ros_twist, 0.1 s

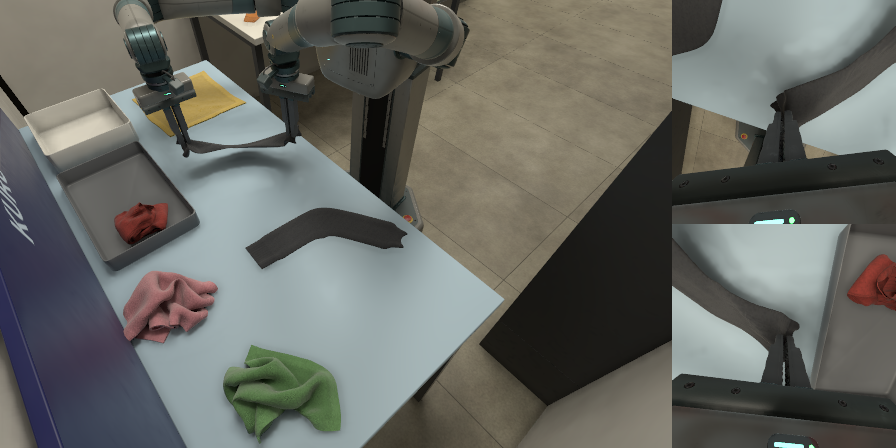R 573 -214 111, 0 0 -100, 97 -23 0, 4. L 361 -13 111, 0 0 -100, 33 -95 0, 4. Base. Camera 944 610 765, -48 -39 -79, -63 78 0

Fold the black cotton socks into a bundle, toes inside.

right_twist: {linear: {x: 0.045, y: 0.169, z: 0.027}, angular: {x: 0.00, y: 0.00, z: 0.00}}
right_gripper: {position: 0.002}
left_twist: {linear: {x: 0.042, y: 0.166, z: 0.025}, angular: {x: 0.00, y: 0.00, z: 0.00}}
left_gripper: {position: 0.002}
cmd_vel: {linear: {x: 0.000, y: 0.000}, angular: {z: 0.00}}
